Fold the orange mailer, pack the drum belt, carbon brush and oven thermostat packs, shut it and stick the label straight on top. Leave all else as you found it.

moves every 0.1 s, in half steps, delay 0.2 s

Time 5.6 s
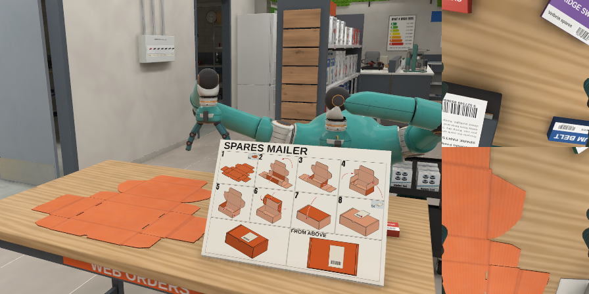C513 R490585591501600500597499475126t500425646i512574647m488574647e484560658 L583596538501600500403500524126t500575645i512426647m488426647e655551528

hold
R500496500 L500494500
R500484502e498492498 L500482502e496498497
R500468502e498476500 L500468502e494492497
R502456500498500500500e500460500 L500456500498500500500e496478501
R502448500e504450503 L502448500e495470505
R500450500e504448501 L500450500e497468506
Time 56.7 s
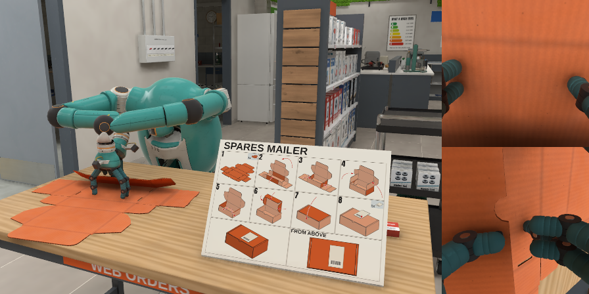C513 R398614603481578440476437426020t500482626i512520631m488520630e338566660 L403622586501600498405501530100t500559646i512443647m488442647e473556611

R496508509t500499505i500495500m500495500 Lt500496500i500500499
R495474538t500501503
R490452551502496502500t500504500i500495500m500495500
R488452553506486503500t500505498i500495500m500495500 Lt500495501i500499500
R488468544509478504500t500505499i500495500m500495500e469462527 L504544503m500515502
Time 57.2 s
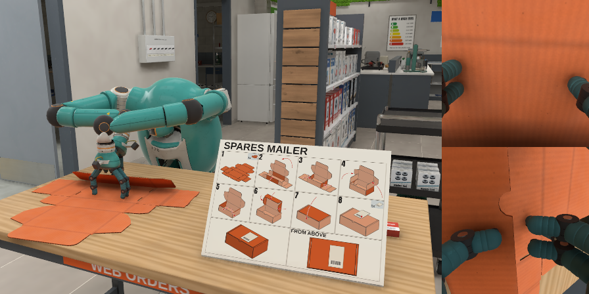C513 R398611607481578440476438426020t500480631i512517631m488517631e337565660 L403623586501600499405502530100t500559645i512443646m488442646e472556611

R486482534511472506500t500499499i500495500m500495500 Li500500501
R484490530513466507500t500497500i500495500m500495500
R484492530513464507500i500495500m500495500 Lt500495502m500515503
R484492530511464506500i500495500m500495500
R485494528511464504500t500502500i500499500m500499500
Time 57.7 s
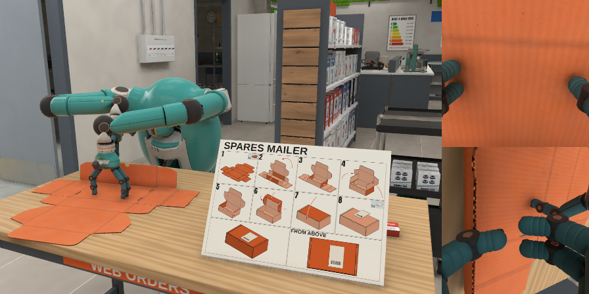C513 R395602619491582444496443418010t500483629i512510631m488510631e328556668 L403623586501600499405502530101t500559645i512442646m488442646e472556611

R483496525509466504500t500508497i500497498m500497498 Lt500495502
R481496527507464503500t500505500i500498500m500498500 L504544503
R481498527506464503500t500506500 Lt500494501
R481500525506464503500t500504501 Li500501500m500516503
R481502523504464503500t500505500i500499500
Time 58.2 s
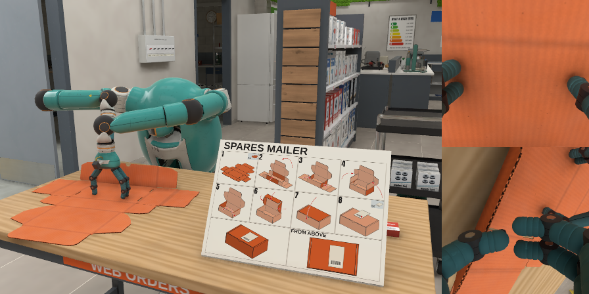C513 R391600628506587451527451417001t500487628i512505630m488505630e318552681 L403622586501600499405501530100t500559646i512442647m488442646e473556611

R481504523502462502500t500505500 Li500502500
R481504523500462502500t500501499i500498499m500498499
R479508523500464502500t500507495i500493496m500493496
R479508523498464502500t500513490i500488492m500488492
R478508522496464499500t500515489i500487491m500487491
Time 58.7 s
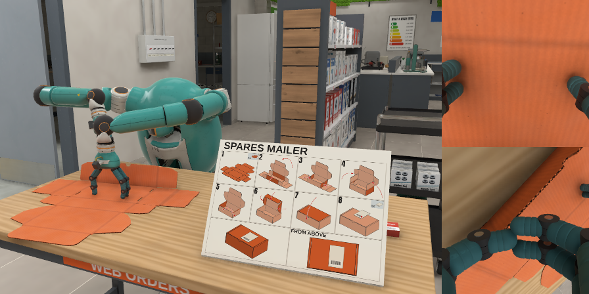C513 R387600635519588457553454429000t500493629i512504631m488505631e310549697 L403622586501600499405501530100t500559646i512442647m488442646e473556611

R478510520496462499500t500510493i500492494m500491494 Lm500517503
R478510520496462501500t500504498i500497498m500497498
R480512521494464501500t500500501i500501500m500501500
R480514519492464499500t500497501i500502501m500502501
R481522517491466496500t500496501i500503501m500503501
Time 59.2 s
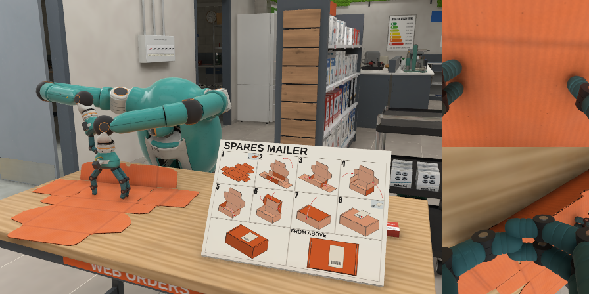C513 R382602643534587464576452456000t500497626i512500628m488500628e307545714 L403622586501600499405501530100t500559646i512443646m488442646e473556611

R481532517491470494500t500497501i500502501m500502501
R482550511492478490500
R486566497492488486500 Lm500518502
R485566481492494488500t500506497i500495497m500495497 Lt500494500
R478552463487498493500t500512492i500490494m500490494e497522485
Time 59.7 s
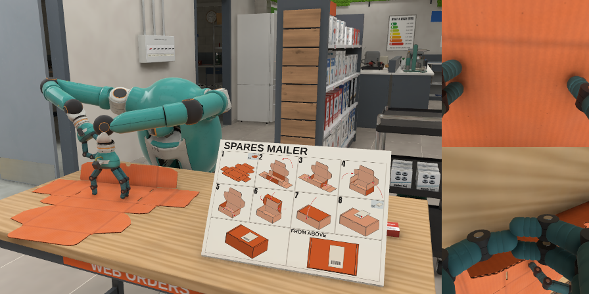C513 R377609649549582469582445483000t500493628i512504630m488504630e307543725 L403622586501600499405501530100t500559646i512443646m488442646e473556611

R467532449482500499500t500515490i500487492m500487492
R456510441479500506500t500510494i500492495m500492495 Lt500493501i500500501m500518503
R460498433486500508500t500504497i500496497m500496497
R474492424498500502500t500499500i500500499m500500499
R494492424509502496500t500496502i500502501m500502501 Lt500493502
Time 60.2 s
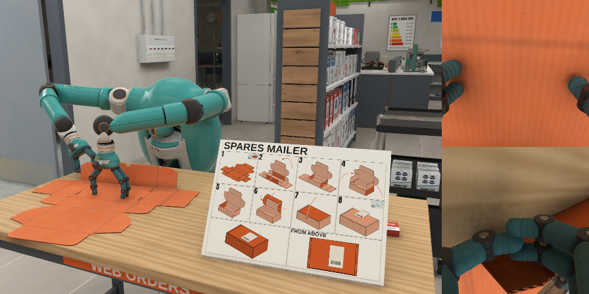C513 R370620639553575460580440494000t500497626i512501628m488501628e306549723 L403623586501600498405502530100t500559645i512443646m488442646e472556611

R514494434518500491500t500496502i500503502m500503502
R533496445524500490500
R545498454530500489500e520524416
R550504462533500488500e523520421 Lm500519502
R553506475535500488500
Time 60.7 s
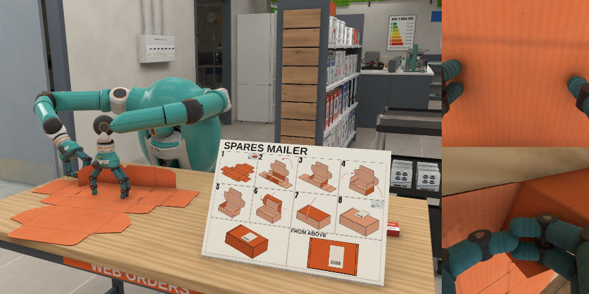C513 R371618622557576467577437488000t500493627i512504630m488502629e307558707 L403622586501600498405502530100t500559645i512443647m488442647e473556611

R558512495536500491500t500502499i500499499m500498499
R566514508536500491500t500509494i500493495m500492495 Li500499500
R553514512528500493500t500514490i500488492m500488492
R524508504t500512492i500490494 Lt500493502
R504504501t500506496i500495497m500494496 Lm500519502
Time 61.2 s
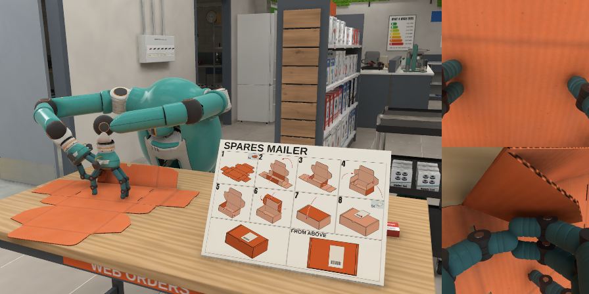C513 R387620619565576492570437468000t500494627i512502629m488503629e314564688 L403622586501600498405502530100t500559645i512443647m488442647e473556611

Rt500502499i500499500m500498499
Rt500498501i500502501m500501500 Lt500492501
Rt500495503i500504502m500504502 Li500499499
hold
Lm500520502
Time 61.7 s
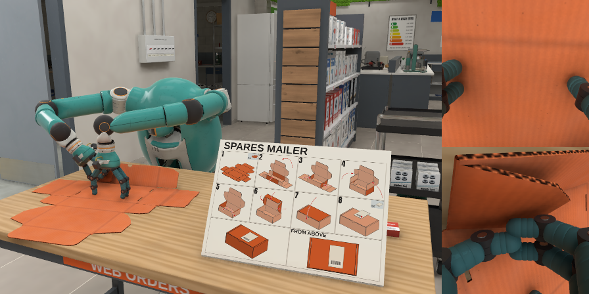C513 R390620620565576496570438464000t500496626i512501628m488501629e315565686 L403622586501600498405501530100t500559646i512443647m488442647e473556611

Rt500498501
Rt500506496i500496498m500495497
Rt500512491i500491494m500490493 Li500500501
Rt500515489i500488492m500487491
Rt500509494i500492495m500492495
